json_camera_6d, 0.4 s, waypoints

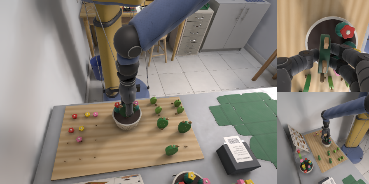R -49 78 715, -5 64 76, -18 -76 63, 10, tips 0 -16 176, 15 17 177, -15 16 178. Base. Camera 740, 4 -66 -75
{"arm": {"position": [-0.049, 0.078, 0.715], "rotation": [-0.982, 0.110, -0.155, -0.184, -0.757, 0.628], "gripper": 0.010, "thumb": [0.000, -0.016, 0.176], "index": [0.015, 0.017, 0.177], "middle": [-0.015, 0.016, 0.178]}, "base": [0.000, 0.000, 0.000]}

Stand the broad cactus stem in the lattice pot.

{"arm": {"position": [-0.049, 0.080, 0.718], "rotation": [-0.982, 0.110, -0.154, -0.184, -0.757, 0.627], "gripper": 0.000, "thumb": [0.000, 0.003, 0.167], "index": [0.015, 0.002, 0.171], "middle": [-0.015, 0.000, 0.171]}, "base": [0.000, 0.000, 0.000]}
